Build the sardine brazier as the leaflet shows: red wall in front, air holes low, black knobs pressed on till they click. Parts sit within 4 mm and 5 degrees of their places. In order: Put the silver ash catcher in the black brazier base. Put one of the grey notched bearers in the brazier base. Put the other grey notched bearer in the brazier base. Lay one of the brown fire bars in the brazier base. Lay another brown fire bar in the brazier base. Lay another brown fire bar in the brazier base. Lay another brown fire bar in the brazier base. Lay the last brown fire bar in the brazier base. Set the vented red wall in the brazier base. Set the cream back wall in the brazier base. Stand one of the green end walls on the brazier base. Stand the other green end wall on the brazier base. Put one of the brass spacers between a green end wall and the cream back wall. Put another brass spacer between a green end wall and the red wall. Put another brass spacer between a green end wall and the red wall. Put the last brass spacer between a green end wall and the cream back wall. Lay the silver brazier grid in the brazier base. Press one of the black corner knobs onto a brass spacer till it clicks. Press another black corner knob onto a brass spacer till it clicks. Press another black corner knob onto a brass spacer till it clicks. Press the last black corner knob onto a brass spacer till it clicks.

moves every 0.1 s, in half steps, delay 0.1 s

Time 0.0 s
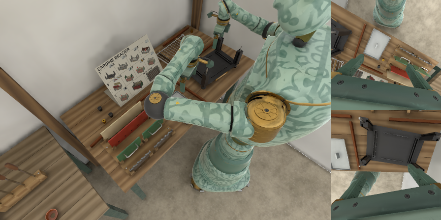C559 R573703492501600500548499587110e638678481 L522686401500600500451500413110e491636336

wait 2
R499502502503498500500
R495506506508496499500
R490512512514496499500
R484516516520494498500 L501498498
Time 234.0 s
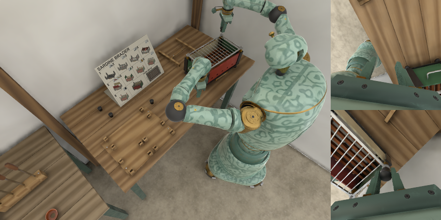C559 R593726550499600500485500599026e658677517 L539733419500600500485500599050e507676355

R504510498
R506510499
R504510498
R501510498
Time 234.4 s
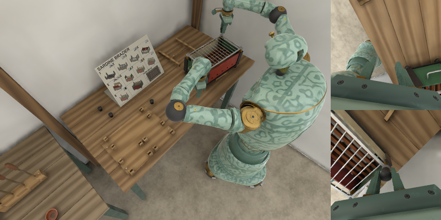C559 R594728550500600500485500599026e658678518 L539733419500600500485500599050e507676355

R501512498
R500512500
R500510500
R500506500
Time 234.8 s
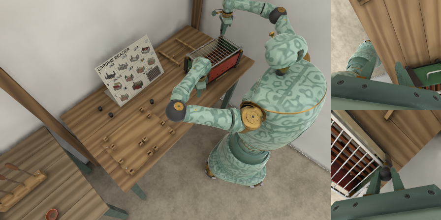C559 R594731550500600500485500599026e659680518 L539733419500600500485500599050e507676355

hold
hold
hold
R500510497
R500520497
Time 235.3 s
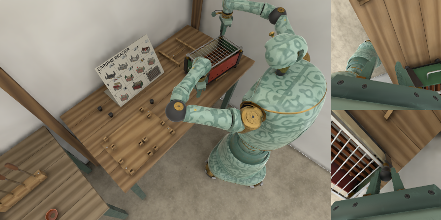C559 R594732550500600500485500599026e659680518 L539733419500600500485500599050e507676355

R500528500
R500532500
R500532500500500497500
R500528500
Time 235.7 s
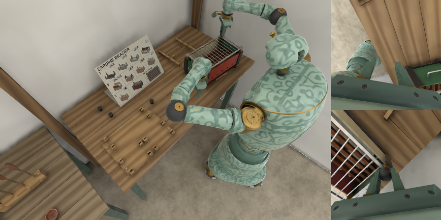C559 R594733550499600501485499599026e659681518 L539732419500600500485500599050e507676355

R500514500
R500500500
R500498500
hold
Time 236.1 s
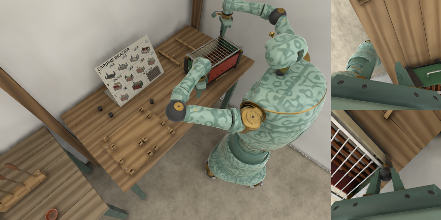C559 R594733550500600500485500599026e659681518 L539733419500600500485500599050e507676355

hold
R498498499
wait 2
R498498499500500500514
hold
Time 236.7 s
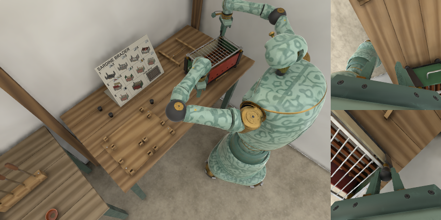C559 R594733550500600500485500599026e659681518 L539733419500600500485500599050e507676355

hold
hold
R503496500
R503484500
R501470498
